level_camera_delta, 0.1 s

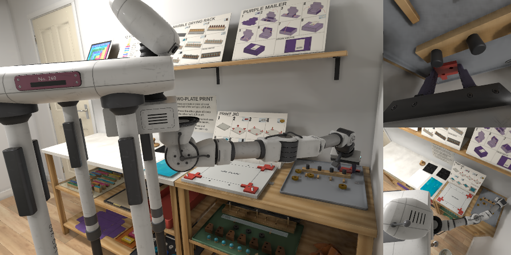R 701 506 1058, 36 84 40, -74 0 67, 49. Base. Camera 1326, -2 23 97, 100 7 0

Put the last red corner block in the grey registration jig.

R499491499500500500490 B500500500
